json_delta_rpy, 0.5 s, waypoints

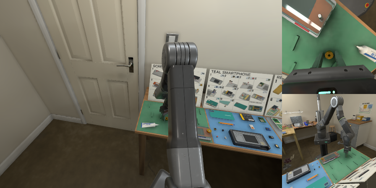R 500 267 16, -1 0 -100, -89 45 1, 39. Base. Camera -99 53 726, 63 46 -63, 59 -81 0

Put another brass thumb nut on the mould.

{"arm": {"position": {"x": -0.2, "y": 0.3, "z": 13.1}, "rotation": {"roll": 0.2, "pitch": -0.2, "yaw": -0.1}, "grip": 0.00}, "base": {"forward": -0.1, "left": -0.1, "turn_left": 0.0}}
